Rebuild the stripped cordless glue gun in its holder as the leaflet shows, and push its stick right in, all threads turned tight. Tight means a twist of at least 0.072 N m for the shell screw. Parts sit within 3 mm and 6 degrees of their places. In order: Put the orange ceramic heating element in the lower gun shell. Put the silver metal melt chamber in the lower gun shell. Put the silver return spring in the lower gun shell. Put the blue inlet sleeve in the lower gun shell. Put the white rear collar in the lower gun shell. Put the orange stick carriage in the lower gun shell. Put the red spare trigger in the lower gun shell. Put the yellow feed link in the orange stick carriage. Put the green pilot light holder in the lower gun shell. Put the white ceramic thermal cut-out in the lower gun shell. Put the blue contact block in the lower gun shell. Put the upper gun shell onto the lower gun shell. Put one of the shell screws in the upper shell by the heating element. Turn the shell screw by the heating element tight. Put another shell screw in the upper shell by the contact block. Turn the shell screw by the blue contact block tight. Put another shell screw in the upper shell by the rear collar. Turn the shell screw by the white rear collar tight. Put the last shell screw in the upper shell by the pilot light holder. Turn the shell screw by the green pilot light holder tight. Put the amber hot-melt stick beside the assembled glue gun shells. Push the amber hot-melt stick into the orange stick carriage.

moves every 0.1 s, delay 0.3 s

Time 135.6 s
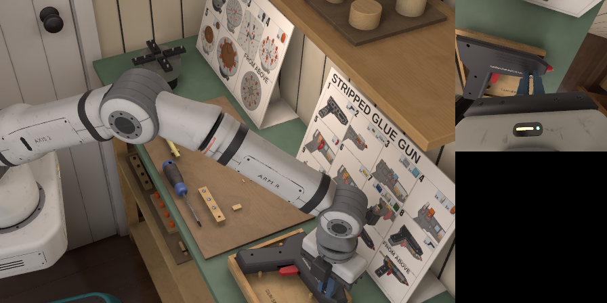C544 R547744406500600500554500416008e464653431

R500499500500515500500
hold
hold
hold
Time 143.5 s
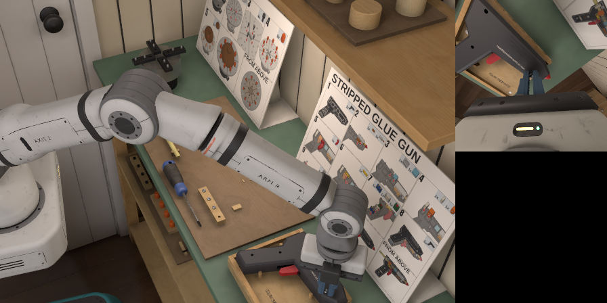C544 R547744406500600501589501454007e464653431

R500500499500560500500
R500500500500556500500
R500500500500536500500
R500500500499515500500
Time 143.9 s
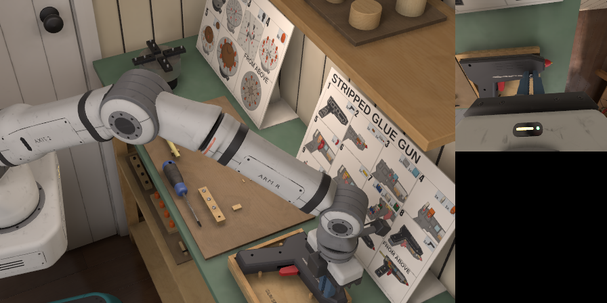C544 R547744406500600500525501403007e464653431

hold
hold
hold
hold
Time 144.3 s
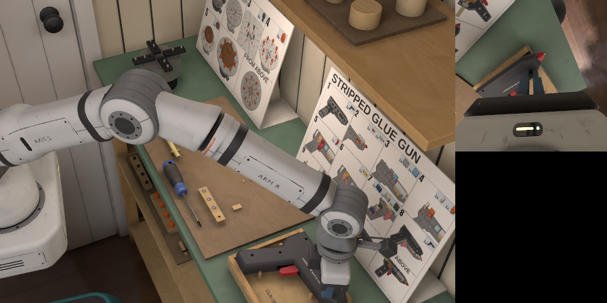C544 R547744406500600500493500400007e464653431

hold
R500501500
hold
hold
R500501500500500500510
R500501500500500500506
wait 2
R500500500500487500500
R500500500500465500500
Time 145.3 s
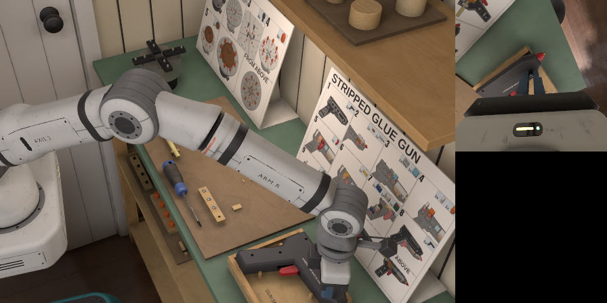C544 R547744406500600500493500400017e464653431

R500500500500448500500
R500500500500442500500
R500499500501441500500
R500499500501440500500
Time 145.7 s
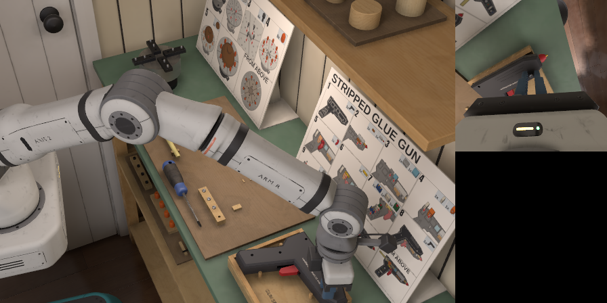C544 R548744406500600500523500403013e464653431

R500500500500440500500
R500500500500440500500
R500499500500440500500
R499500500500440500500
